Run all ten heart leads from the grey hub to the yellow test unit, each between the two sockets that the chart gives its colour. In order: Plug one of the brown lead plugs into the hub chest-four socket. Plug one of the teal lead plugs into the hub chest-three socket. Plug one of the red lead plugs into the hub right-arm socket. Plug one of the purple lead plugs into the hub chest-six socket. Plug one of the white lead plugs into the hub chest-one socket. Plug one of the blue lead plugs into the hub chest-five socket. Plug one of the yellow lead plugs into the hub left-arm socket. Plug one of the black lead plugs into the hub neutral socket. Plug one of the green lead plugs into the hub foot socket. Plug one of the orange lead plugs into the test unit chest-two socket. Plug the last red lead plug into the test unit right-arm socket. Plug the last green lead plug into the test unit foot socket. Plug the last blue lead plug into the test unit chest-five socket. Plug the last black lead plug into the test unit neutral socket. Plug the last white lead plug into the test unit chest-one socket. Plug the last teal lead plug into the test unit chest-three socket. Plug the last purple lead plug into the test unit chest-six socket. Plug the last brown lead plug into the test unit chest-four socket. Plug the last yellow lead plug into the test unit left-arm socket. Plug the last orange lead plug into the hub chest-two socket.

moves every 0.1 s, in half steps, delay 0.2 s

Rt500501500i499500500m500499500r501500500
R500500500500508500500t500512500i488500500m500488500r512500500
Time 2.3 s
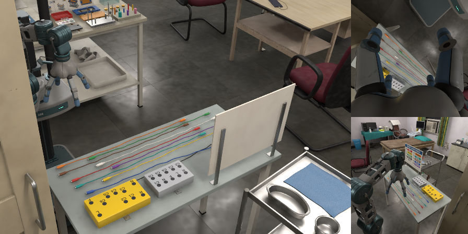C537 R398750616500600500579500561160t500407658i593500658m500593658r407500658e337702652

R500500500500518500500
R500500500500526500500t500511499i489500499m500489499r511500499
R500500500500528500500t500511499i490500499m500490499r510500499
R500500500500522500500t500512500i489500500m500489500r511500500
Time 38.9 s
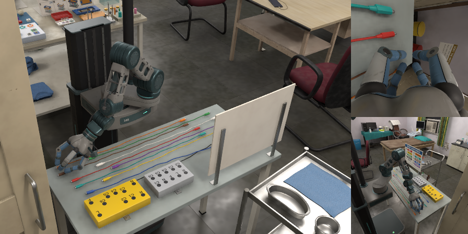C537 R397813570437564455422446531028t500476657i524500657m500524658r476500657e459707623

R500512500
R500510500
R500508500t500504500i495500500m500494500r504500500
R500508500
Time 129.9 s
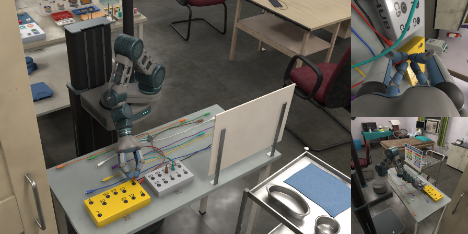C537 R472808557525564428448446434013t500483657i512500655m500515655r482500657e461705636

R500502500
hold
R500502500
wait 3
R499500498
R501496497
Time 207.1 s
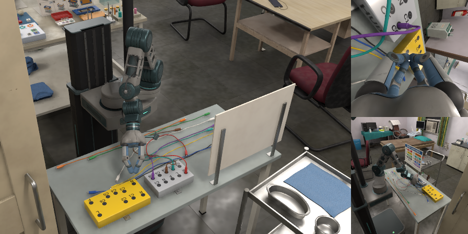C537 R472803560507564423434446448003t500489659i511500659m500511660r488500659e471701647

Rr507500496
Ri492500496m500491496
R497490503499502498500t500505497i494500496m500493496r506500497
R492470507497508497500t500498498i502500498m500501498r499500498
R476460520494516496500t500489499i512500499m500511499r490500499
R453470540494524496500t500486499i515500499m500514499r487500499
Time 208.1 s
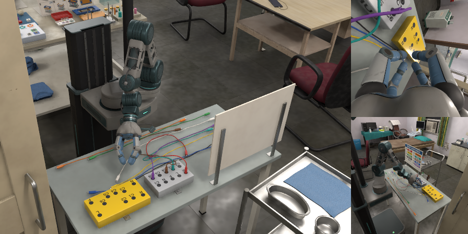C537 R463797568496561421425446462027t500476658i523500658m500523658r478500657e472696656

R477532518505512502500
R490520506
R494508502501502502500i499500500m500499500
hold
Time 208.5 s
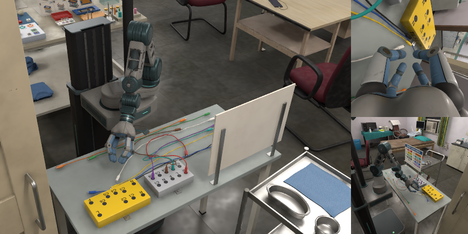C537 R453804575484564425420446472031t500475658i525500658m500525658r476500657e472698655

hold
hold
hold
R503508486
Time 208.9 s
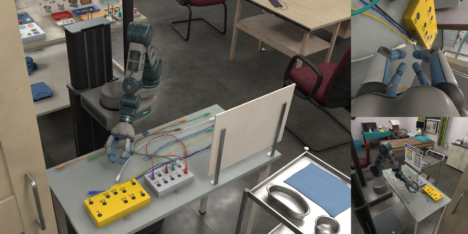C537 R453805575482564425421446472030t500475658i524500658m500524658r476500657e472699654

R506520470
R507534457502502499500
R507542457
R507542467500502500500
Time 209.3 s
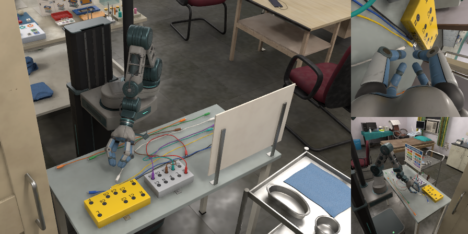C537 R453808571482564426421446472030t500475658i524500658m500524658r476500657e472700651

R504536483
R502522493
R499512498t500505500i495500500m500494500r504500500
R500508500
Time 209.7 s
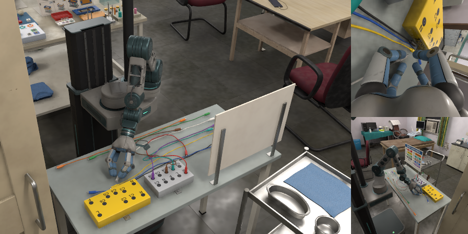C537 R454816565481565426420446473030t500475658i524500658m500524658r476500657e472706639

Rt500505500i495500500m500494500r504500500
R500504500t500505500i495500500m500496500r504500500
R500504500r504500500
R500504500t500502499i497500499m500497499r502500499
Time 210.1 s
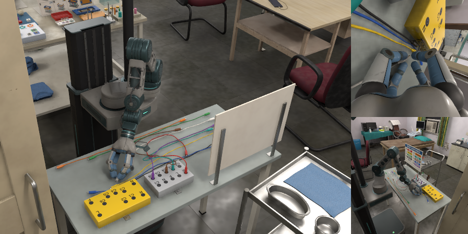C537 R454818565481565426420446473018t500481658i519500658m500518658r480500657e472708637

R500506500t500504497i494500496m500493496r506500497
Rt500505497i493500496m500492496r507500496
hold
Rm500496498
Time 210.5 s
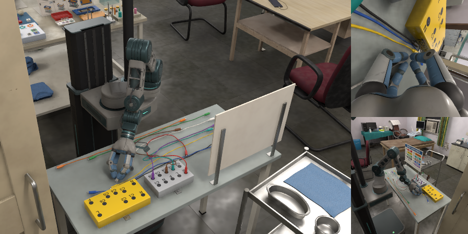C537 R454818565481564426420446473011t500483657i514500656m500513656r482500656e472708637

Rr506500497
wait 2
R501500502
R501496502
R500488500
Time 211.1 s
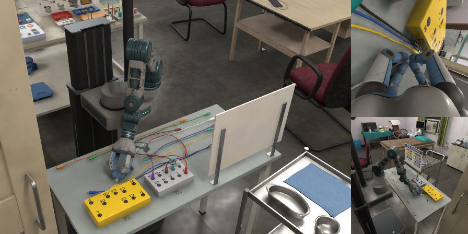C537 R454818565481564426420446473008t500483657i512500655m500511655r483500656e472708637

R500478500
R500470500
R500466500
R500476500
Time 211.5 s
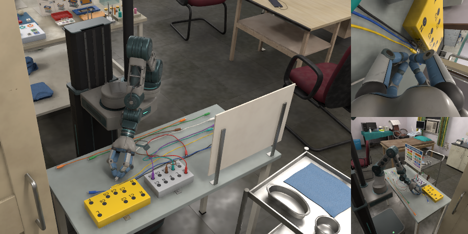C537 R454815565481565426420446473008t500483657i512500655m500511655r482500656e472707639

hold
hold
hold
R502472495500496500500
R507444491501492502500
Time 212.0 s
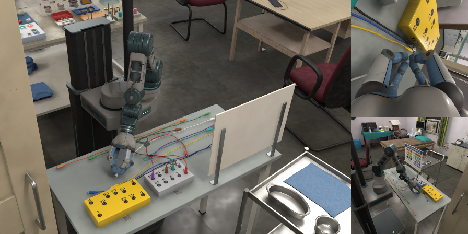C537 R454812566481565426420446473008t500483657i512500655m500511655r482500656e473703642

R518420480501482504500
R534416466501474502500
R553430448500468500500
R565460441500468500500e501504497
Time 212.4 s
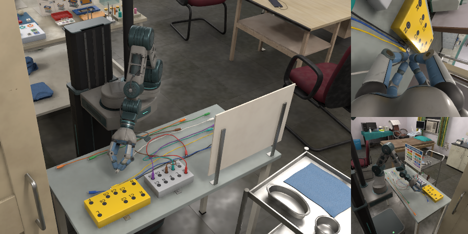C537 R456802564485565425423445468008t500483657i512500655m500511655r482500656e474699650

R561516459499472498500
R548564486499478496500
R526576505499488496500
R509562513
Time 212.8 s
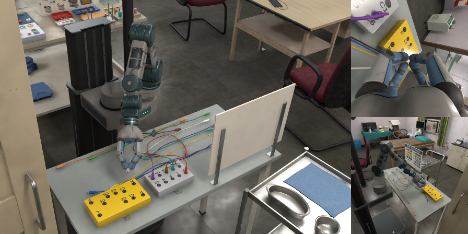C537 R469794553502565424432445452008t500483657i512500655m500511655r482500656e474698651

R501540515
R498522507
R498510501
R500504500500498500500
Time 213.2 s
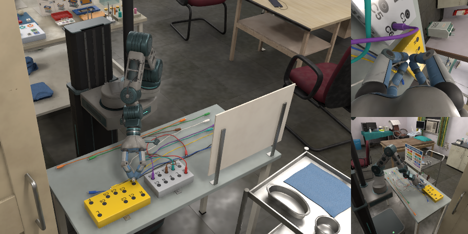C537 R472807555507564424433446449008t500483657i512500655m500511655r482500656e472704643

R500500500
R500500500500500500500
hold
hold
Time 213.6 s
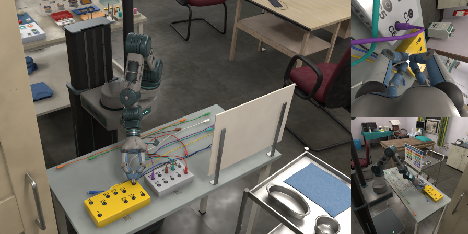C537 R472808555507564424434446448008t500483657i512500655m500511655r482500656e471705642

R500500504t500507496i493500496m500493496r511500495
R499500509t500508496i492500496m500492496r512500494
Rt500505497i497500498m500497498r508500496
Rt500498500i506500501m500506501r500500499
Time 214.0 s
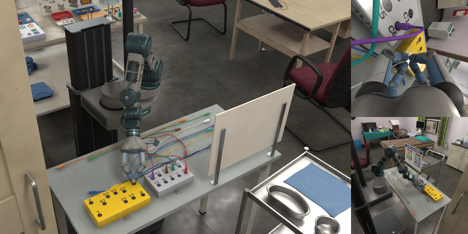C537 R472808555507564424434446448008t500484656i511500654m500510654r482500656e471705642

Rt500494501i511500503m500512503r495500501
Rt500494501i511500503m500512503r495500501
Rt500495501m500508502r495500501
Rr497500501
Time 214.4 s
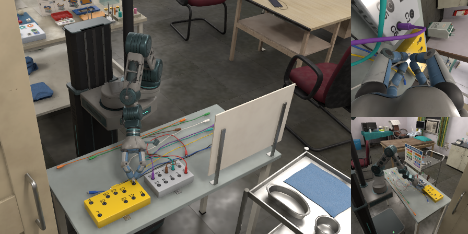C537 R472808556507564424434446448014t500481656i516500655m500515655r481500656e471704642

R500508500t500499500r499500500
R500514500t500505500i496500500m500496500r504500500
R499516503t500505500
R500512506t500505500i496500500m500495500r504500500
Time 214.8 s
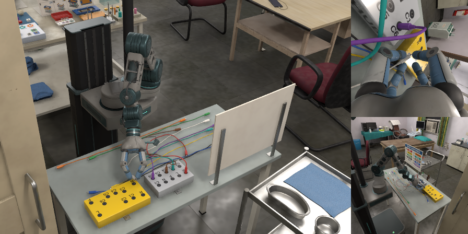C537 R472809556507564424434446448027t500477657i523500657m500523657r477500657e471705642

R500508504t500498500i495500500m500495500r498500500
R498504501i495500500m500495500
R498502501i495500500m500495500
R499500503i499500500m500495500
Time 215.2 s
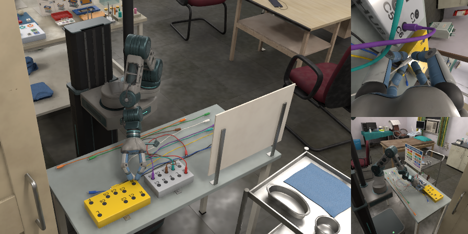C537 R472811557507564424434446448017t500481657i518500657m500517657r480500657e470706641

R500498506i501500500m500495500
R498496507t500502499i496500498m500497498r503500499
R498490507t500506497i490500495m500493495r509500496
R498482507t500510496i485500493m500488493r514500494
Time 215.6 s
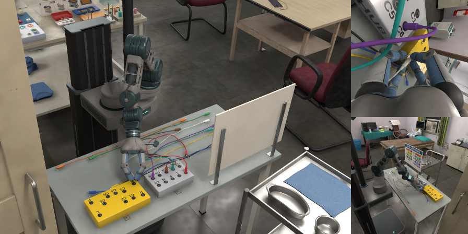C537 R472811558507564424434446448015t500478657i516500658m500513658r477500657e470706641

R500468506t500509496i486500493m500488493r513500494
R500462506
R500472504t500504498i494500497m500495497r505500498
hold
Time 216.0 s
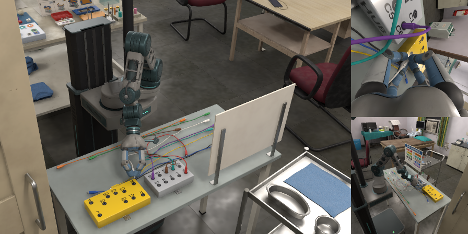C537 R472807559507564424434446448007t500482656i510500655m500508655r483500655e471703645

hold
hold
hold
hold
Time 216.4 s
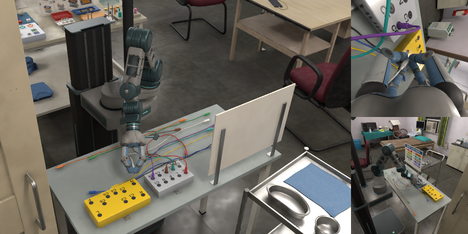C537 R472804560507564424434446448008t500482656i511500656m500509655r483500655e471701647

hold
hold
hold
hold
